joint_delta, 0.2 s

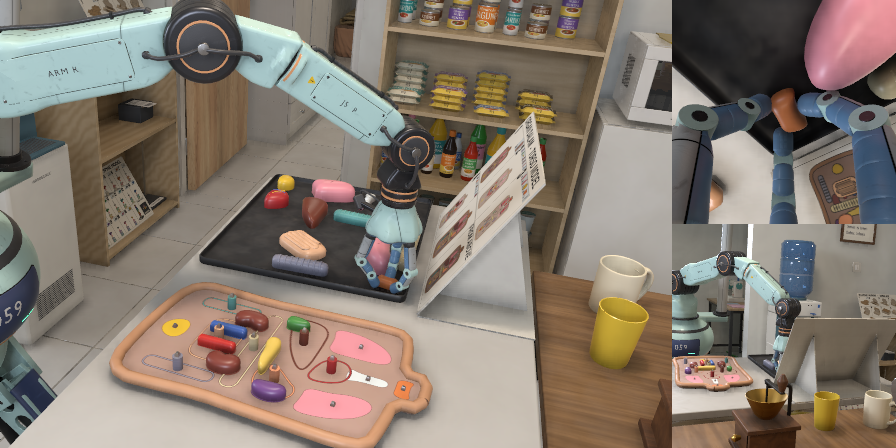R joints -26 60 53 -4 59 4, 577 293 21, -1 0 -100, 91 41 -1, 25, tips 0 -20 146, 18 11 146, -18 10 146. Torso joints 255. Base. Camera 679 -677 582, -18 88 -43, 97 24 8

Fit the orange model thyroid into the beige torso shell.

R505474518501507514485t500504499i492495496m506497497 B500500500
